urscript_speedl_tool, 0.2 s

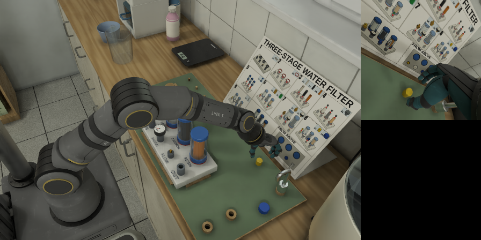R 258 756 569, -1 100 0, 99 1 14, 49, tips 13 9 105, 18 70 105, 3 70 106. Base. Camera 822, 0 72 69, 100 1 0

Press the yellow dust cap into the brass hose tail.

speedl(in_tool([0.003, 0.001, 0.005, 0.00, 0.00, 0.00]), a=5)
rq_move(98)
set_thumb([0.000, 0.000, 0.000])
set_index([0.000, 0.000, 0.000])
set_middle([0.000, 0.000, 0.000])
set_base([0.000, 0.000, 0.00])
